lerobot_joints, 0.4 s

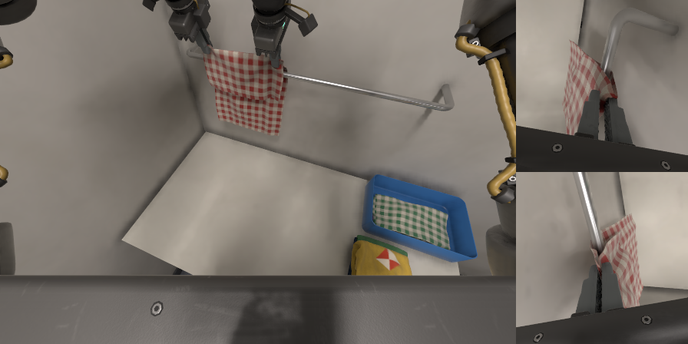R joints 126 -8 -121 65 -74 23 92, 655 -48 504, 39 -16 -91, -84 34 -42, 3. L joints 119 11 -117 58 -63 24 31, 735 150 504, 39 -16 -90, 84 -34 43, 8. Torso joints 856. Base. Head 0 56. Camera 122 0 760, 56 0 -83, 0 -100 0
{"right_j1.pos": 126.4, "right_j2.pos": -8.3, "right_j3.pos": -121.5, "right_j4.pos": 65.2, "right_j5.pos": -73.8, "right_j6.pos": 22.7, "right_j7.pos": 92.0, "right_grip.pos": 3, "left_j1.pos": 119.3, "left_j2.pos": 10.8, "left_j3.pos": -116.8, "left_j4.pos": 57.6, "left_j5.pos": -63.2, "left_j6.pos": 24.2, "left_j7.pos": 31.1, "left_grip.pos": 8, "t1.pos": 856.0, "forward.pos": 0.0, "left.pos": 0.0, "turn_left.pos": 0.0, "pan.pos": 0.0, "tilt.pos": 56.0}

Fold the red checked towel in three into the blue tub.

{"right_j1.pos": 129.0, "right_j2.pos": -9.1, "right_j3.pos": -123.7, "right_j4.pos": 66.1, "right_j5.pos": -72.0, "right_j6.pos": 26.2, "right_j7.pos": 92.7, "right_grip.pos": 5, "left_j1.pos": 120.6, "left_j2.pos": 11.1, "left_j3.pos": -116.5, "left_j4.pos": 58.1, "left_j5.pos": -64.3, "left_j6.pos": 25.0, "left_j7.pos": 31.1, "left_grip.pos": 5, "t1.pos": 855.5, "forward.pos": 0.0, "left.pos": 0.0, "turn_left.pos": 0.0, "pan.pos": 0.0, "tilt.pos": 56.0}
